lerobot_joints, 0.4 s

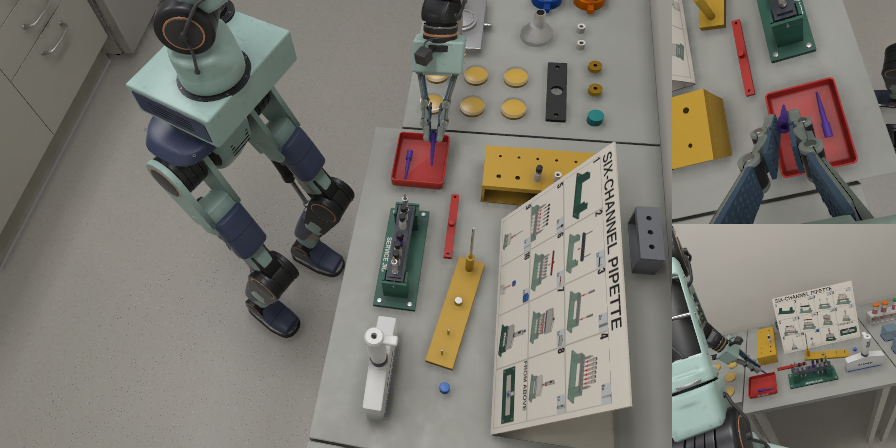R joints -32 41 12 112 -49 51 148, 422 169 110, 18 -46 -87, -93 -38 0, 12. Torso joints 381. Base. Camera 808 -535 1079, -38 37 -85, 83 55 -13
{"j1.pos": -31.8, "j2.pos": 41.2, "j3.pos": 11.6, "j4.pos": 111.8, "j5.pos": -48.6, "j6.pos": 50.9, "j7.pos": 148.4, "grip.pos": 9, "t1.pos": 380.7, "forward.pos": 0.0, "left.pos": 0.0, "turn_left.pos": 0.0}

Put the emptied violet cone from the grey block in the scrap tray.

{"j1.pos": -32.8, "j2.pos": 44.3, "j3.pos": 10.4, "j4.pos": 110.8, "j5.pos": -49.5, "j6.pos": 49.2, "j7.pos": 150.4, "grip.pos": 6, "t1.pos": 380.7, "forward.pos": -0.2, "left.pos": -0.1, "turn_left.pos": 0.0}
